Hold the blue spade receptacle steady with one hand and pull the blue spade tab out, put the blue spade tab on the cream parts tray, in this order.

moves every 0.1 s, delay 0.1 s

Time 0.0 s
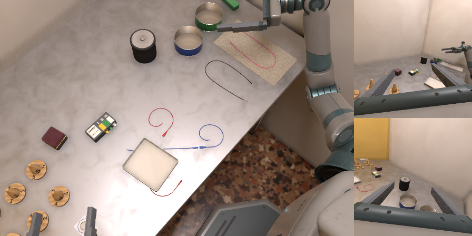C566 R529697426404525509507493599128e620750379 L434696279498513599596474505128e466740153

R501499499 L501499499
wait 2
Re499499498 Le502499501
hold
Re500497494 L500500499e506497501
R500500500e500496493 Le507496500
Re500495491 Le508495500
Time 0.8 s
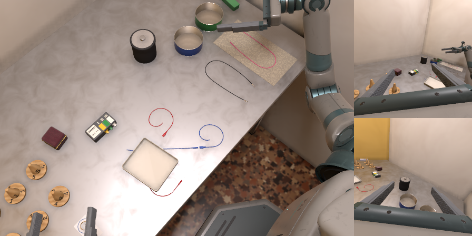C566 R529697426404525509507493599128e620750378 L434697279498513599596474505128e467740153

Re500495490 L501500500e509494501
R501500499e500494489 Le510494501
Re500492488 Le512492501
Re500491487 Le513491501
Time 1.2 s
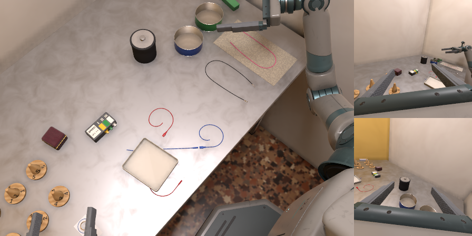C566 R529697426403525509507493599128e620748375 L434697279498513599596474505128e470738153

Re500490486 Le514490500
Re500489485 Le515489501
Re500488484 Le515488501
Re500487483 Le516486501
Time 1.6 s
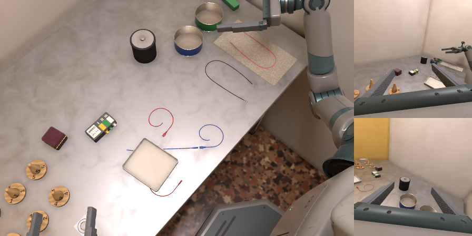C566 R529697426403525509507493599128e620745371 L434697279498513599596474505128e474735153

Re500486482 L501500499e517485501
Re500484482 Le518485502
Re500483482 Le518484502
Re500482482 Le517483503
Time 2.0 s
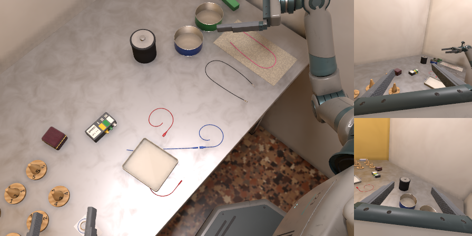C566 R529697426403524509507493599128e620741366 L434697279498513599596474505128e479731153

Re500482482 Le517482503
Re500481482 Le517482503
Re500481482 Le517482503
Re500480483 Le516481503
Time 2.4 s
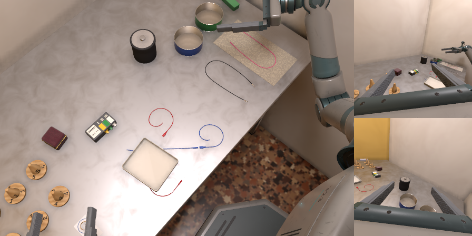C566 R529697426403525509507493599128e620735360 L434697279499513599596474505128e485725154

Re500480484 Le515481504
Re499480484 Le515481504
Re499479485 Le514481505
Re499479485 Le514480505
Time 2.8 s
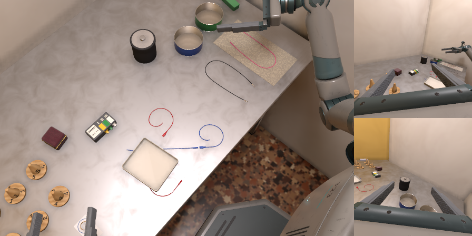C566 R529697426403525509507493599128e620729355 L434697279498513599596474505128e490720155

Re499478485 Le514480505
Re498478486 Le514479505
Re498477486 Le513479506
Re498477487 Le513479506
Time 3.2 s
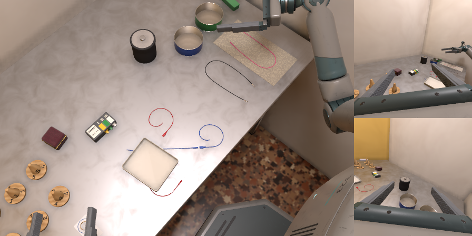C566 R529697426403524509507493599128e620722350 L434697279499513599596474505128e494713157

Re498477487 Le512479507
Re498476488 Le512479507
Re498476488 Le511478507
Re497475489 Le511478508
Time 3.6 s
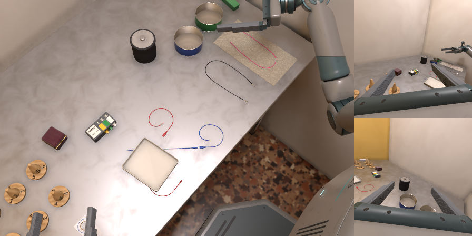C566 R529697426403524509507493599128e619715346 L434697279499513599596474505128e498707159

Re497476490 L501499499e510479508
Re497478491 Le509480507
Re498480493 Le507483506
Re498483494 Le506485506
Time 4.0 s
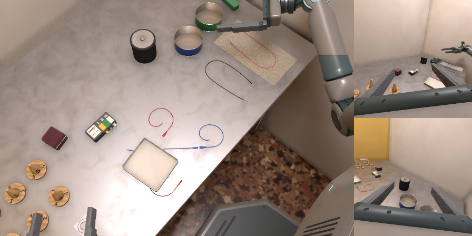C566 R529697426403525509507493599128e619708343 L434697279499513599596474505128e502701161

Re498485495 L500498500e505487505
Re498486496 Le504488505
hold
Re499490497 L501498499e503491503
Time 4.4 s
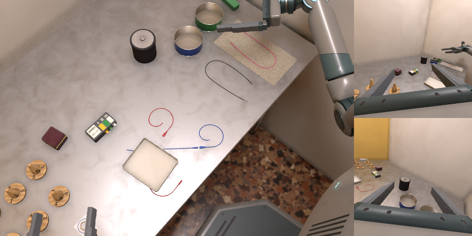C566 R529697426403525509507493599128e618703341 L434697279498513599596474505128e504696163

Le502493502
R501498499 L501498499
hold
hold
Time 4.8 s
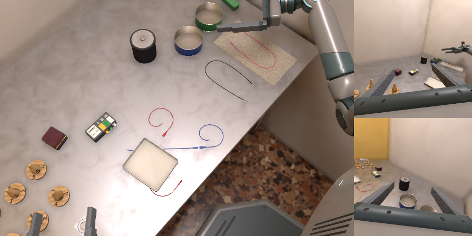C566 R529697426403525509507493599128e618700340 L434697279498513599596474505128e505694164

hold
R501499492500500499496 L505500504500503502496
R501501484500500497488 L511501510499507503488
R502503473500499494500 L519503518498512505500
R502504464499499492491 L525504523497516507491
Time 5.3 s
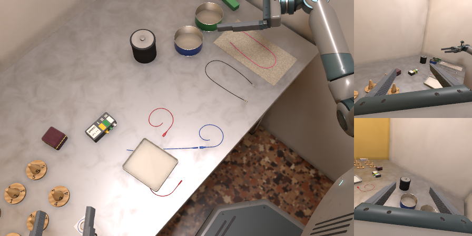C566 R529697424404526509507493599116e619700339 L435697280501513599597475503116e504694164

R502505456499499491500 L530506528496520508500
R502506451499499490491 L534507531496522509491
R502507448499498489500 L536508533495523510500
R503508448499498489492e513501471 L536509533495524510492
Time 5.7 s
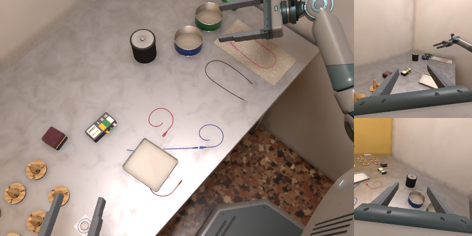C566 R529699412407535508506493600098e623701332 L443699289518517597597483485098e496693169

R503508448498498489500 L536509532495524510500
R503508448498498489491 L536509531495524510491
R503509447498498489500 L536510531495524510500
R502509447499498489491 L536510530495524510491e471497543
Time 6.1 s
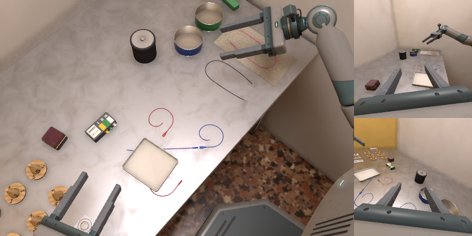C566 R530702396411546506504494600081e628702322 L454702299540525588592491461081e485692178

R502510447499498489500 L536511530495524510500
R502510447499498489491 L536511530495524510491
R502510448498498489500 L536512529495524511500
R502511448498498489491 L535513528495524511491
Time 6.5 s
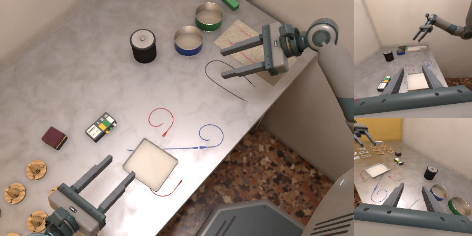C566 R531705382417555505502494600062e630702313 L464705308556533576581497442062e477691191

R501512448498498488500 L535513527495524511500
R501513448499498488491 L535514527496524510491
R501514448499498488500 L535515526496524510500
R501515448499498489495 L534517525495524510495
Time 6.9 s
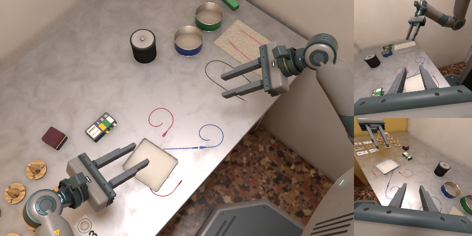C566 R531709364425566502499496600045e631702305 L476710318570545556561502421045e470689206

R499517449498498489500 L534518524495524511500
R498519450498498489500 L534519522495523511500
R496522452498498489500 L534521520495523511500
R495525455498498489500 L533523518496523510500e504488557
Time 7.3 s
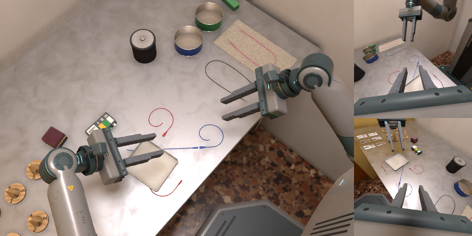C566 R531715348434575500497497600040e630702295 L486716326577554534539503408040e466685224

R494527462499498489500 L530523514496522510500e507488552
R493527470499499490500 L526523510496519509500
R493524481499499492500 L520519505497515507500
R494519488 L514515501498511505500
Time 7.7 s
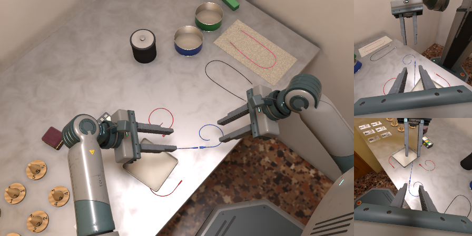C566 R529723336443582498495499600040e626701286 L496723331576563513515502401040e467681241

R496511494500499497500 L508509500
R498506497
L502501499500501501500
hold
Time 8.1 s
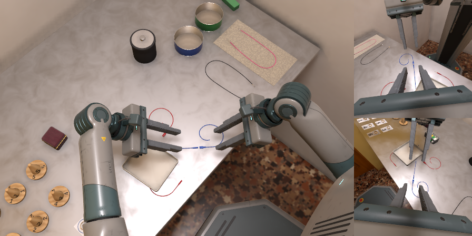C566 R527728333447585497494500600040e624701284 L499727332575566504506500400040e469680246

hold
hold
L501499499
R501498499
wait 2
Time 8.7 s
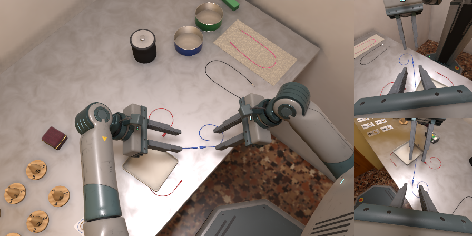C566 R527728333447585497494500600040e624702284 L499727332574567504506500400040e469680246

hold
hold
R495504499500500500488 L507504500500500500488
R489509498500500500476 L514509500500500500476
R482516498 L523516500
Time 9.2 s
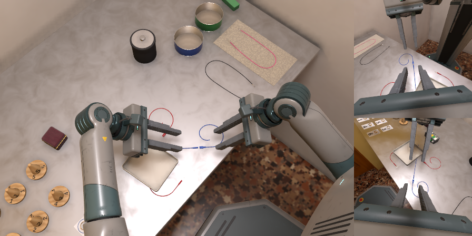C566 R527728333447585497494500600037e624702284 L499727332574567504506500400037e469680246

R478522498 L527521501
R478525498 L528524501
R481525499 L525525501
R487523499 L520523500
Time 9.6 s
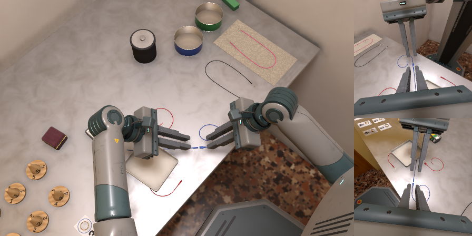C566 R521734333447585497494500600016e619702283 L507733332574567504505500400016e473683246

R492520499e498501500 L514520500
R496515499 L509516499
R498511499 L505512499
R500506499
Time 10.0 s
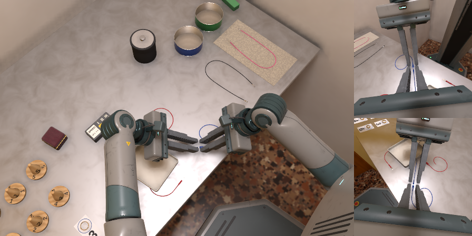C566 R517741332447585497494500600016e618703283 L512740332574567504505500400016e477685246

hold
hold
hold
R501500499500500500484 L500500500
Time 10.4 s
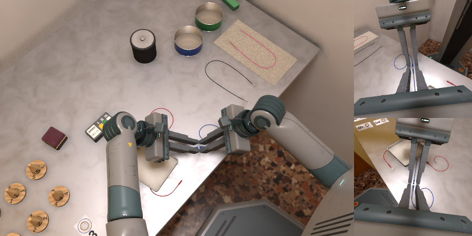C566 R517742332447585497494500600016e618702283 L513742332574567504505500400016e477685247

L500500500500500500484
hold
hold
hold
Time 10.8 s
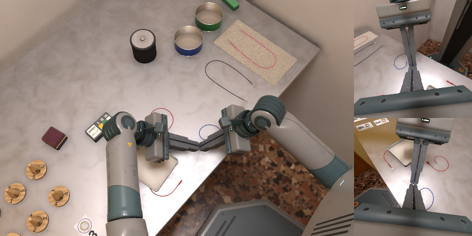C566 R517742332447585497494500600002e618702282 L512742332575567504506500400003e477685247

hold
L499499500
R501499500 L498499500
R502499500 L495499499
L493499499500500501500
R504499500 L490499499
L488498499
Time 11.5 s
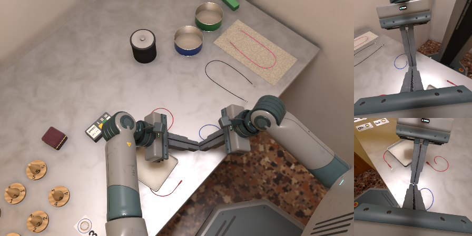C566 R517742332446584497494500600002e618702282 L512742332575566504505500400003e477685247

L485498498
L482499498
L480499498
L482498499
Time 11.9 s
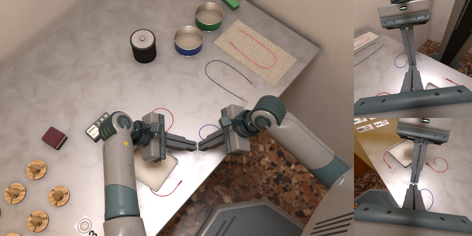C566 R517742332446584497494500600002e619702282 L509742332575566504505500400003e476684247

L490499499
R500499499
hold
hold
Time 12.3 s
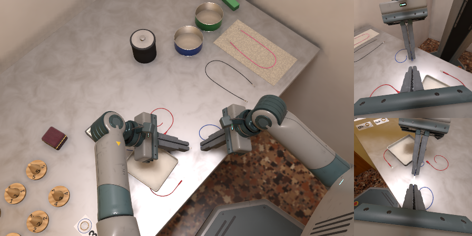C566 R518742333447585497494500600002e619702282 L505742332574567504505500400003e474683248

hold
hold
L501499499
hold
L501499498
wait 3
R500500499500500500513 L497493499
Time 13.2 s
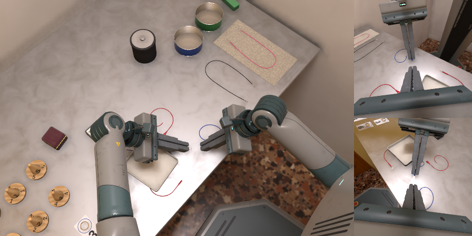C566 R518742332447585497494500600002e619702282 L505742332574567504505500400003e474683247

L493486499e497498501
L488476499
R501498500500501500504 L485468499
R501490500500502500500 L485463499
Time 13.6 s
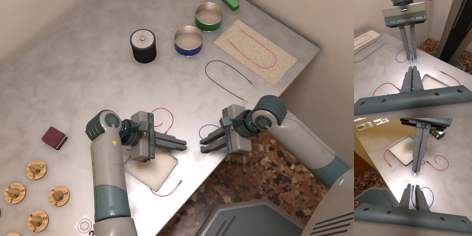C566 R518742332447585497494500600015e619702282 L503738332574567504506500400003e473682247

R501480502500504500505 L486459499
R504467507500505499500 L490457499
R507458515500507499507e485504509 L493456499
R512457529500509499500e484506520 L498458499
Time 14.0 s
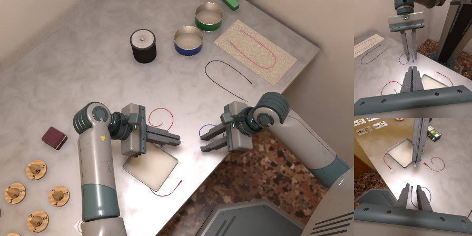C566 R518736334447585499498500600032e617702281 L498725331574567504506500400003e468679246

R517461542500510499507e485508530 L502461500
R522469553500511498500e487508538 L505467500e490491501
R524475558500511498500e489507542 L506473500e492493501
R523482555500510498500e492505540 L505481499
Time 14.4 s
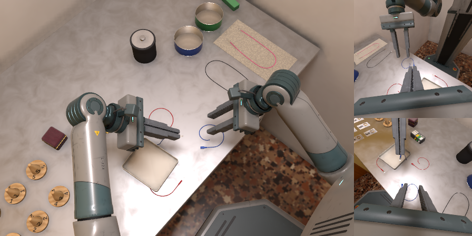C566 R523725346449586505509500600038e613704288 L498714332574567504506500400003e465677246

R521486549500509499500
R517491539500507499500
R513493529500505499500
R508496517
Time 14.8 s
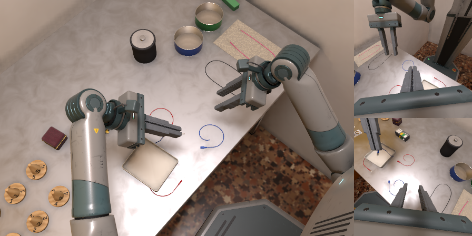C566 R529721362450586509518500598038e611706300 L499710332574567504505500400003e463676246

hold
hold
hold
hold
L503492499e493494501
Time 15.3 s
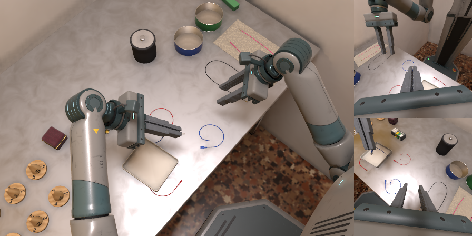C566 R531720365451587510520500598038e610706303 L499710332574567504505500400003e463676246

L505485500e488489500
L508476499e486488501
L510469498
L509464497500495501500
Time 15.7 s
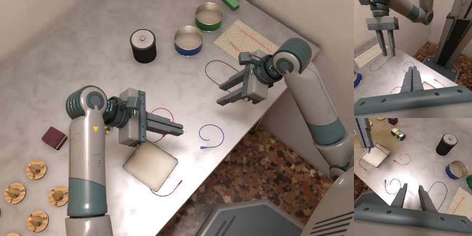C566 R531720365451587510520500598038e610706303 L501706332574567504506500400003e461673246

L505462494499490501500
L493464485498483503500
L480470475498479503500
R500499499 L466479467497476504500
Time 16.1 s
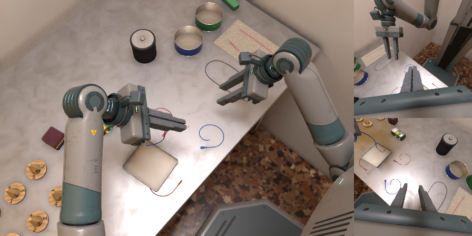C566 R531720365451587510520500598038e610706303 L501695330571569512517499401003e457672242

L459489463497475504500e485502439
L455500464497475505500
L456513468497474505500
L464529479497475505500
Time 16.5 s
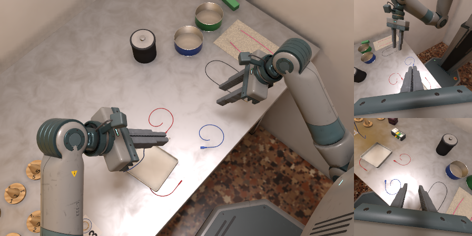C566 R530720365451587510520500598038e610706303 L489692319562573528543498410003e452672224

L475543492497474505500
L487553505497474505500
L496558513497474506500
L502559516497475506500e534529490
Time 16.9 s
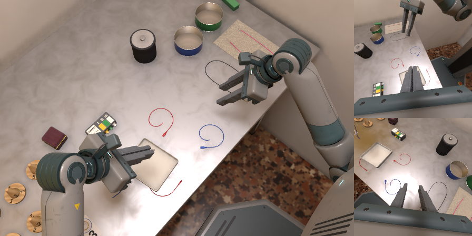C566 R530720365451587510520500598038e610706303 L481705316549577540566497425003e454676209

R501499500 L505558517498477506500
L506553514498483504500
L506548510
L505537507
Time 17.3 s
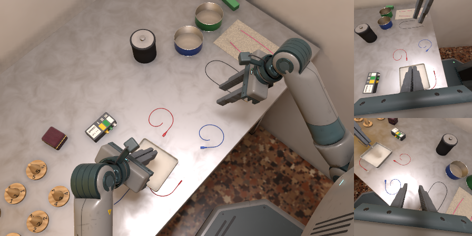C566 R531720365451587510520500598038e610706303 L481722321535580548581499442003e465685206

L503528503
L502517501
hold
hold
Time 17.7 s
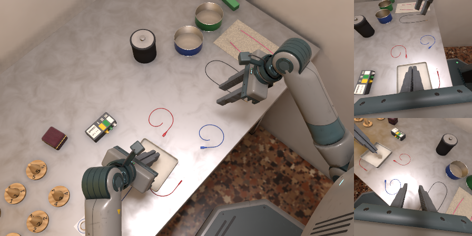C566 R530720365451587510520500598038e610706303 L482731323534581548582499443003e469688207

hold
hold
L501506500
L500514500
L500520499
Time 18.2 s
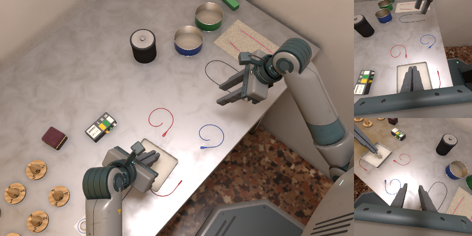C566 R531720365451587510520500598038e610706303 L482732323534581548582500443003e469688207

L500521499
L501517499
L501512499501500501500
L501507500
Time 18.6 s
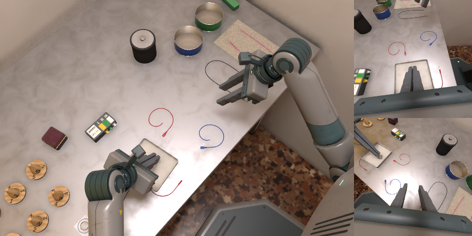C566 R531720365451587510520500598038e610706303 L482738323534581548582499443003e471689206

hold
L500501500500500500500
hold
hold
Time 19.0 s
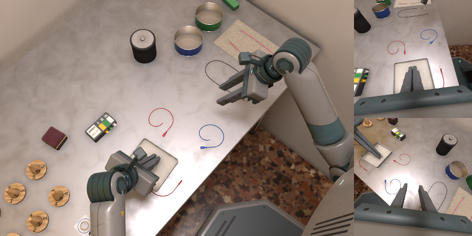C566 R531720365451587510520500598038e610706303 L482740323533581549582500443003e472690206

hold
L501499499500500500517
hold
hold
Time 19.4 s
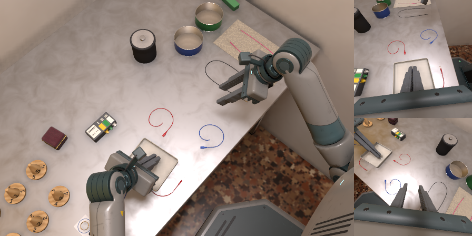C566 R531720365451587510520500598038e610706303 L482740323534581549582500443004e471689206

L501499500
L500495500500499501503
L500486500499498501500
L499474499499496501505
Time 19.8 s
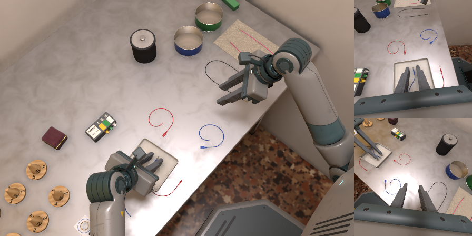C566 R530720365451587510520500598038e610706303 L482740323534581549582500443023e471689206

L498461497498494501500e494497500
L495452493498492501506
L490446487498491501500
L484447478497490501505
